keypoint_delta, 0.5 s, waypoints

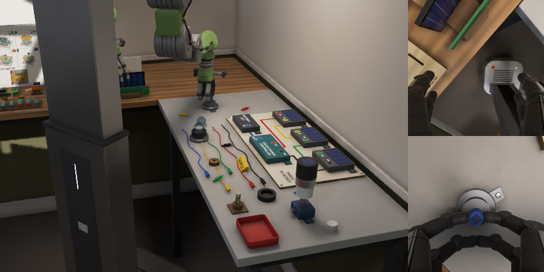R 8 773 1966, 0 100 0, -25 0 -97, 16, tips 18 -15 130, 18 17 131, -18 6 126, -18 -6 126. L -389 670 1981, 0 100 0, 82 0 -58, 126, tips 18 74 147, 18 -74 147, -18 -74 147, -18 74 147. Base. Camera 807, 0 43 90, 100 0 0

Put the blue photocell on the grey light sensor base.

R501508500495500485503500514t500515491i500475483m500487491r500513491 L500500500 B500500500
